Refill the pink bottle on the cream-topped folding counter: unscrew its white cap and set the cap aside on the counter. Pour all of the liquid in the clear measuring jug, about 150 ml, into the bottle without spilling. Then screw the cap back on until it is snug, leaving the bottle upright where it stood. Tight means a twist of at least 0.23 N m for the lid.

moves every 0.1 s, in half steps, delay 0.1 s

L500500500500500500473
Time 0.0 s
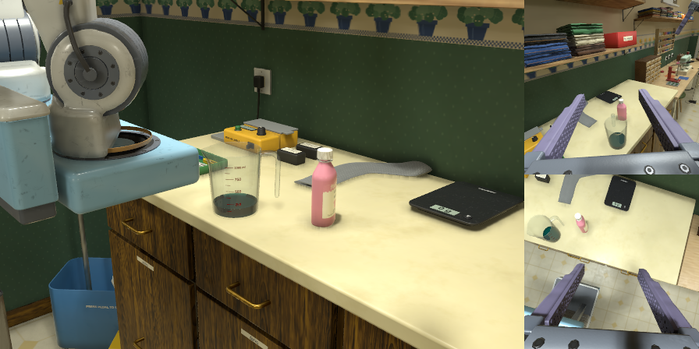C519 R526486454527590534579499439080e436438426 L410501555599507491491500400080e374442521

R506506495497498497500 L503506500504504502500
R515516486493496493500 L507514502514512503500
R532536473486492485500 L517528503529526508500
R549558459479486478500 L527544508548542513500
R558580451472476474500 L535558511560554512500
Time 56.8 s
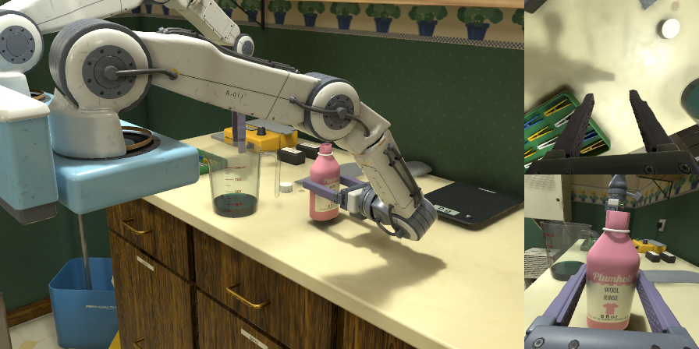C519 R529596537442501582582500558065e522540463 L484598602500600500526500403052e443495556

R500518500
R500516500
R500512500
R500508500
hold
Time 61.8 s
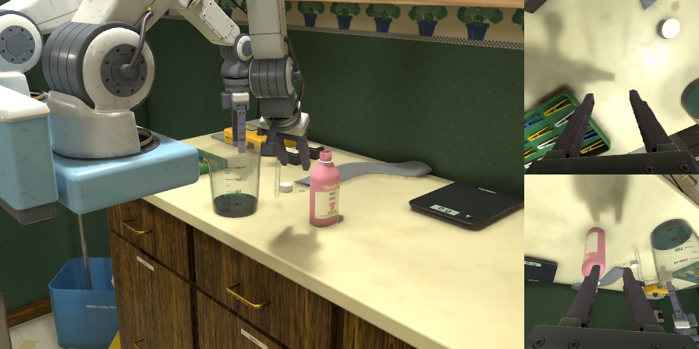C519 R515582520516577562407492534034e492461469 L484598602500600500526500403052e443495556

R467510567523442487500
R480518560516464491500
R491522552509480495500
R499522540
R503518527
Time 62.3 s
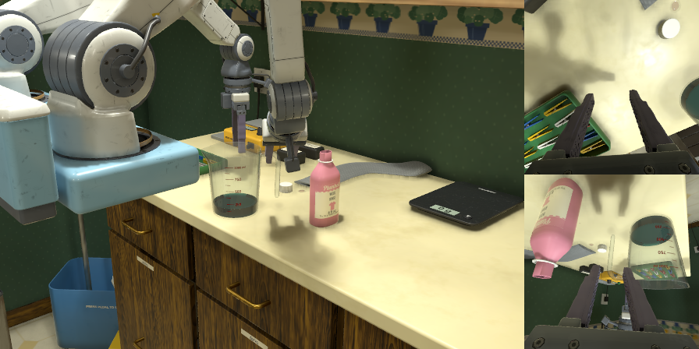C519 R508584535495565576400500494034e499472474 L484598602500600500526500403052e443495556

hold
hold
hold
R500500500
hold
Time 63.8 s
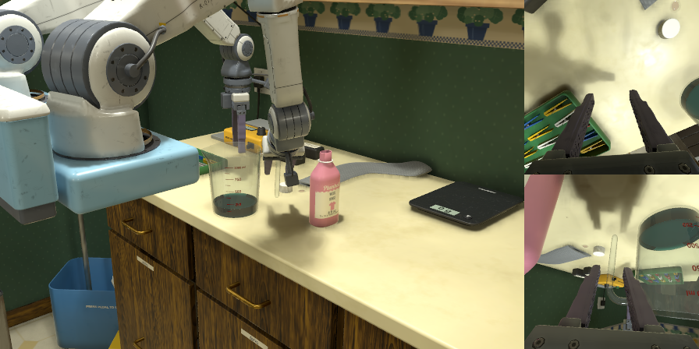C519 R507597552493564576400500492034e498486486 L484598602500600500526500403052e443495556

R498522527500500500466
hold
R500504506
hold
R500502500
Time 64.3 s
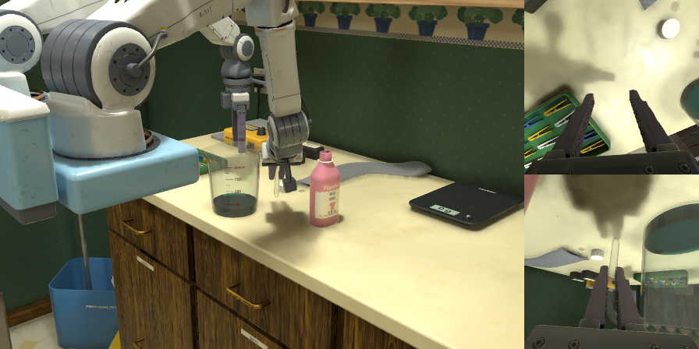C519 R507601558493564576400499491010e497491489 L484598602500600500526500403052e443495556

R500496500
R501486499
R502472493500502497500
R505458487500506497500
R505442473501510499500
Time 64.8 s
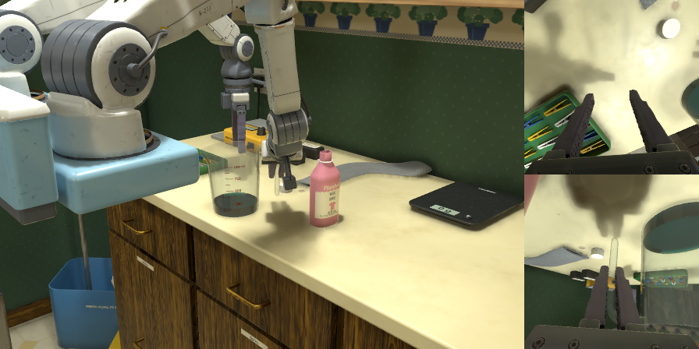C519 R507600557494564576400500492010e496489489 L484598602500600500526500403052e443495556

R508430459501512499500
R514420442502516496500
R519416430500518494500
R522414421500522492500
R528414419499522490500
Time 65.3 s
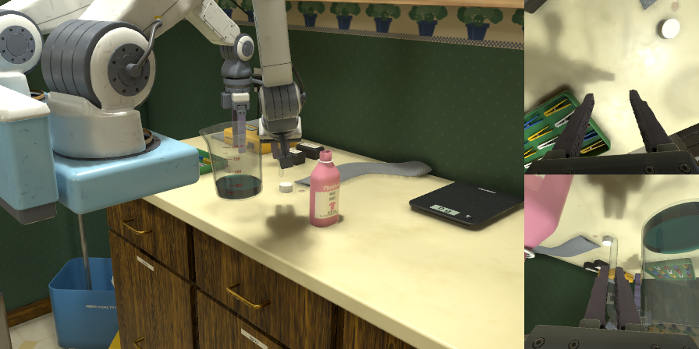C519 R509584548504564577400504502010e493474481 L485598602500600500526500403052e443495556

R531414419499524487500
R536414419499524484500
R544416418498526483500
R551420417496528481500
R560424418494530479500
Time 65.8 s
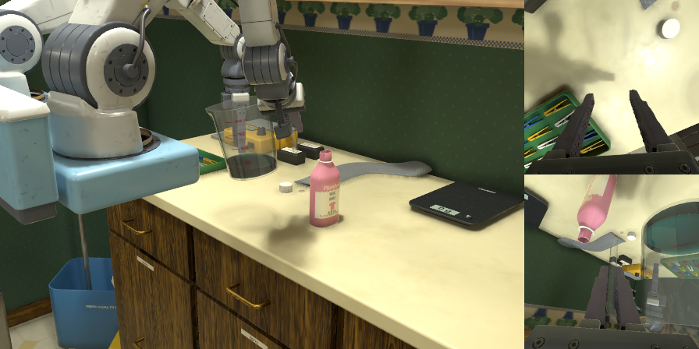C519 R517565529525563574403516520010e486455466 L484598602500600500526500403052e443495556

R567430420494532476500
R580438425491534473500
R588448431490536471500
R598462438487536471500
R605476448484538471500
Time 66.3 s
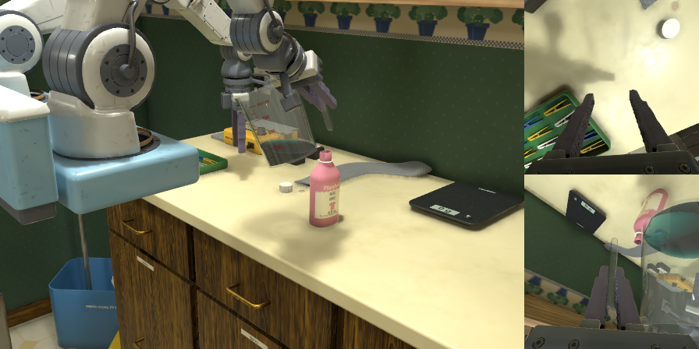C519 R532551512554559560416536540010e477446453 L484598602500600500526500403052e443495556

R610492459482536473500
R613506471481536471500
R608514483481532474500
R598518493481528474500
R571514505481522477500
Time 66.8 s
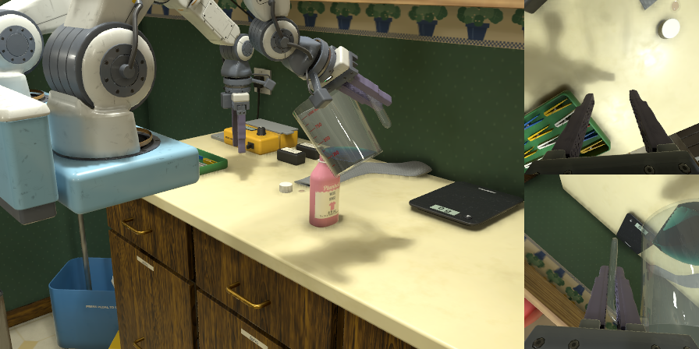C519 R556549502580550534440560553010e483451459 L485598602500600500526500403052e443495556

R543508514479516478500
R512498524481510480500
R492488529481504480500
R479484531484502483500
R477484528486500485500
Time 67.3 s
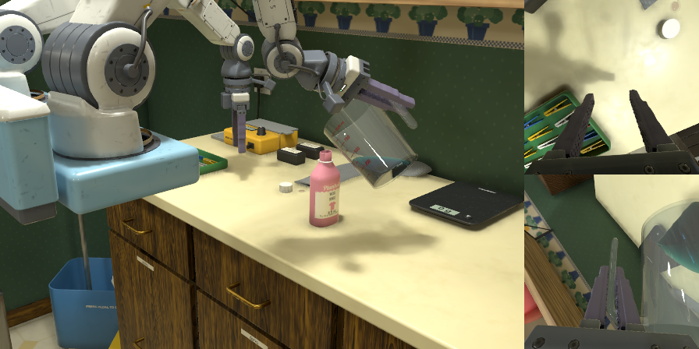C519 R565550505591539516458577548010e487459470 L485598602500600500526500403052e443495556

R480488522490500490500
R485492514493500493500
R493496507496500496500
hold
R499498501
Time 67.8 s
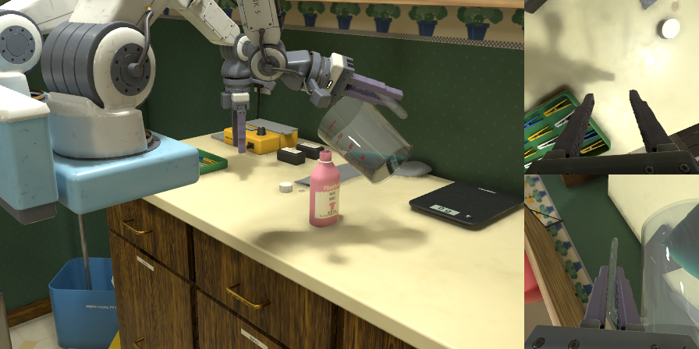C519 R562548510594532513465584541010e484461475 L485598602500600500526500403052e443495556

hold
hold
R500496503499498501500
R500494506496496501500
R498490510493496498500
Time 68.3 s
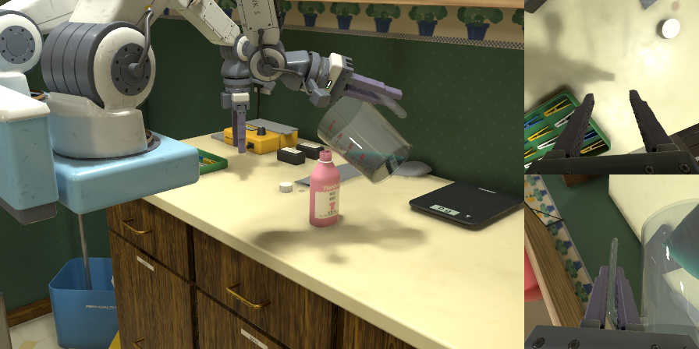C519 R561548510594532513465584541010e484461475 L484598602500600500526500403052e443495556

R495486513492496497500
R493484513492496494500
R493482510490498493500
R491484508492500491500
R491488508493500493500
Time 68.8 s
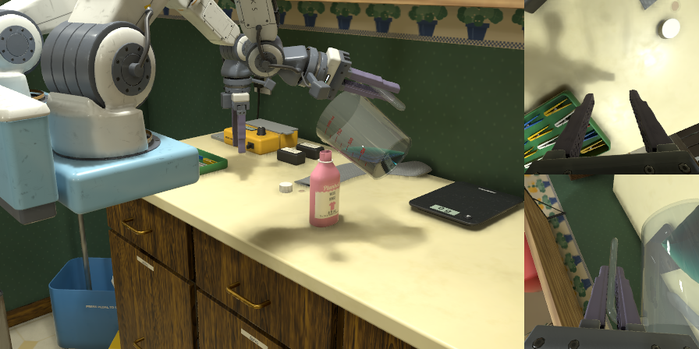C519 R561545512594530514466588534010e482460475 L484598602500600500526500403052e443495556

R494490505496500496500
R496492504497500497500
R497492503497500497500
R496494501497500497500
R496496501497500497500
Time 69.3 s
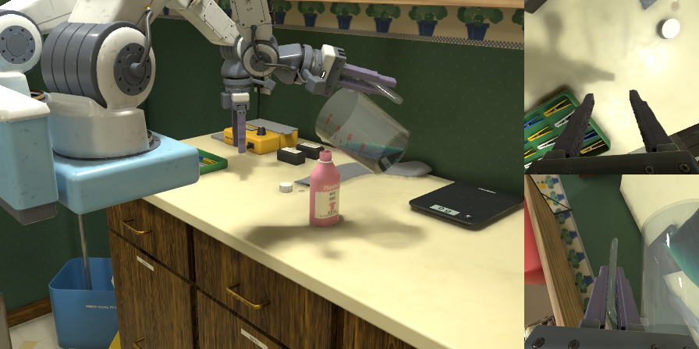C519 R559543514595527513470590531010e481461477 L485598602500600500526500403052e443495556

R497496503
R497496503497500497500
R497494503
hold
R497494503499500499500
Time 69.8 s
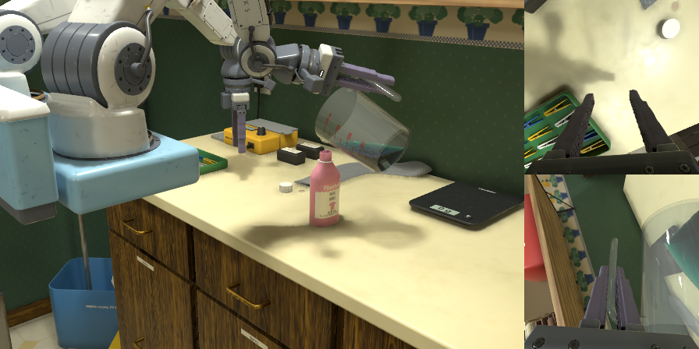C519 R559543514596525512472592529010e480461477 L484598602500600500526500403052e443495556

R497494503497500497500
R497494503
R497496503497500497500
R497494503
R496494501497500497500
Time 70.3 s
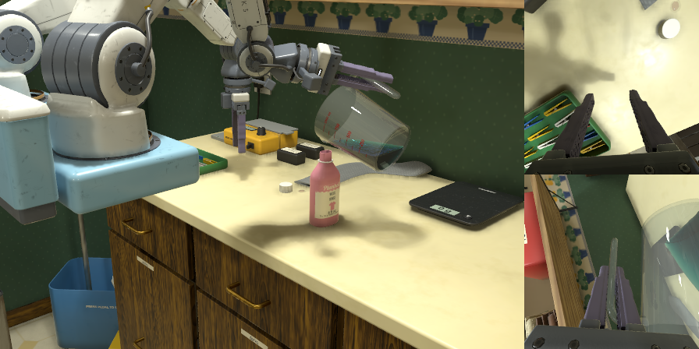C519 R558542515596524512474593527010e480461478 L484598602500600500526500403052e443495556

R496494501
R496496501497500497500
R497496503
R497496503497500497500
R497494503
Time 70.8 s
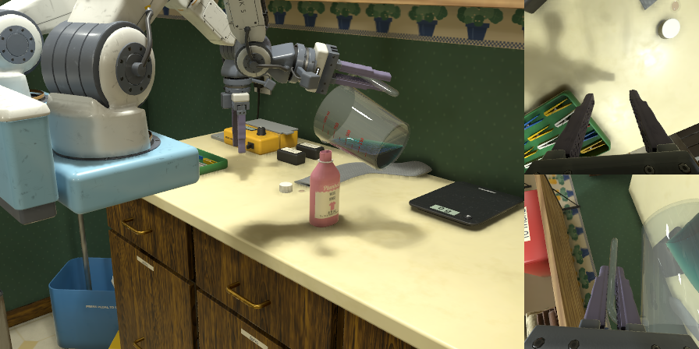C519 R557541515597522511475594525010e479461478 L484598602500600500526500403052e443495556

R497494503
R497494503499500499500
R497494503497500497500
R497496503
R497496503497500497500
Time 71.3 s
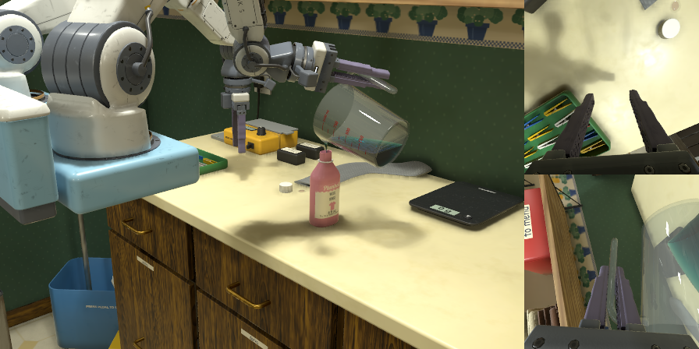C519 R557540516597521511477594524010e479462479 L484598602500600500526500403052e443495556

R497496503
R497494503497500497500
R496494501
R496494501497500497500
R496496501
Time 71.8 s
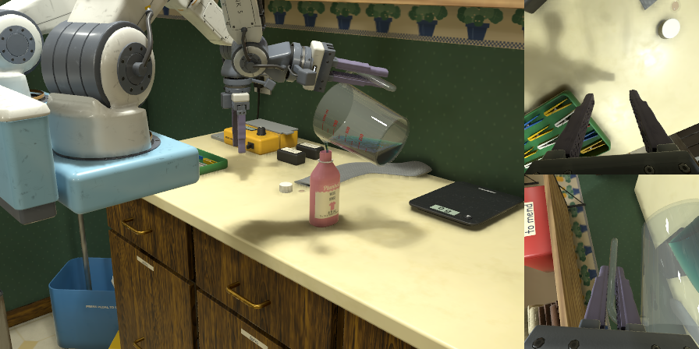C519 R556539517598519511479595522010e478462480 L484598602500600500526500403052e443495556

R497496503497500497500
R497496503
R497496503497500497500
R497496503
R497496503497500497500
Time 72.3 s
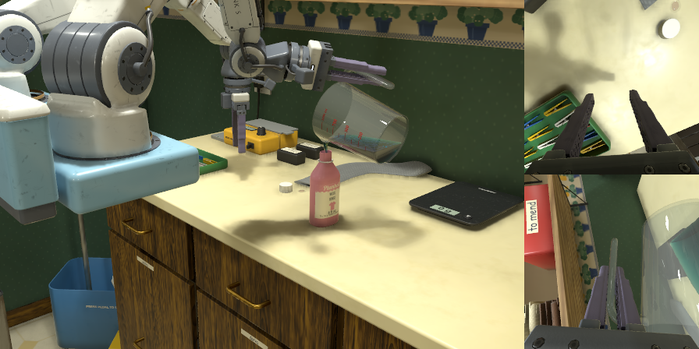C519 R556539517598518510480596520010e478462480 L484598602500600500526500403052e443495556

R497494503
R497494503497500497500
R497496503
R497496503496500498500
R496496501
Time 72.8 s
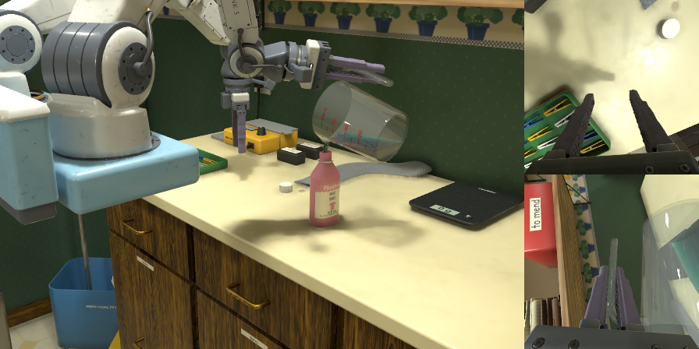C519 R555538518598516510482597519010e477463481 L484598602500600500526500403052e443495556

R494496503497500497500
R496496504
R497496503497500497500
R499494501
R499496501
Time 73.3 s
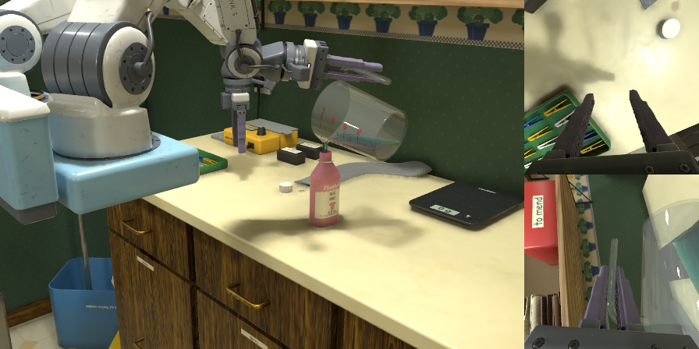C519 R554537519598515510484597517010e477463481 L484598602500600500526500403052e443495556

R499496501499500499500
R499498501
hold
hold
hold
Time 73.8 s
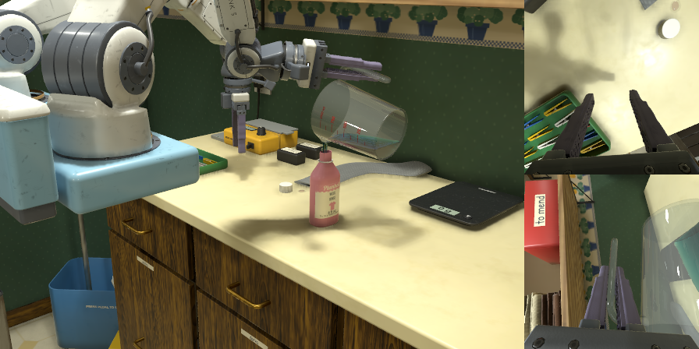C519 R554537519599514509485598515010e476463482 L484598602500600500526500403052e443495556

hold
hold
hold
hold
R499498501499500499500
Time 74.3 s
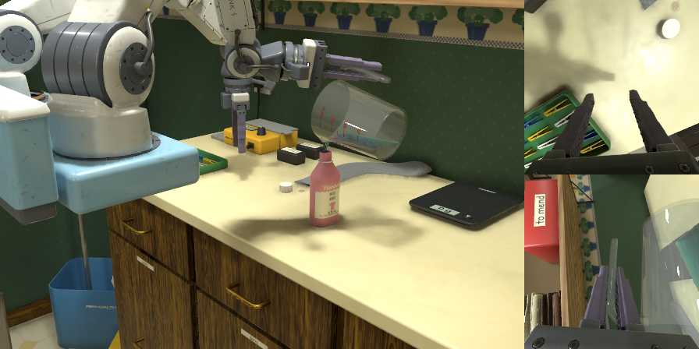C519 R554537519599514509485598515010e476463482 L484598602500600500526500403052e443495556

R497496503
R496496504497500497500
R496496504
R496496504497498497500
hold
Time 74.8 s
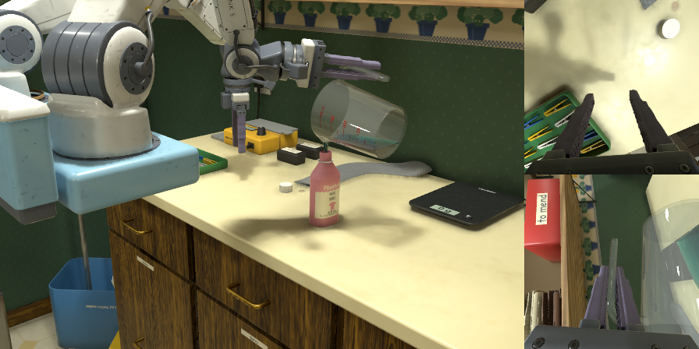C519 R554536519599513509486598514009e476463482 L484598602500600500526500403052e443495556

R497496503497500497500
R497496503
R496496504497500497500
hold
R497496503497500497500
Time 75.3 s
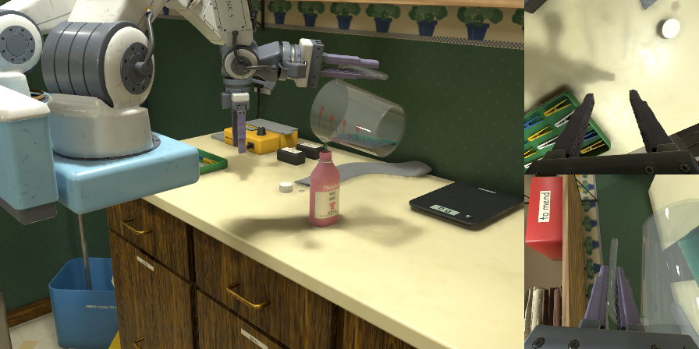C519 R553536520599511509487598513009e476464483 L484598602500600500526500403052e443495556

R497496503
R496496504497500497500
R497496503
R497496503497500497500
R497496503497500497500
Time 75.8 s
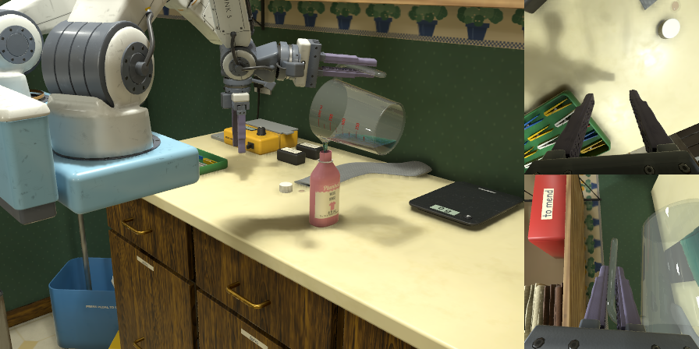C519 R552535521599510509489599511009e475464483 L484598602500600500526500403052e443495556

R494496503497500497500
R497496503497500497500
R497496503
R497496503497500497500
R496496504
